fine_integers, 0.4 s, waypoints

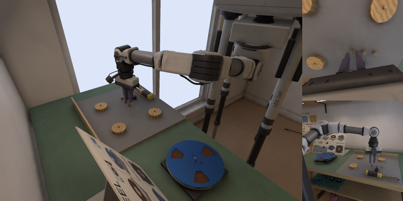R 566 -418 53, 0 1 -100, 3 -100 -1, 18. Camera 1074 124 520, -66 -52 -55, -61 79 -1
56615,-41755,5283,-31335,-493,18,1785

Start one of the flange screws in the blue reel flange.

56573,-41766,3690,-31368,-468,4,1785
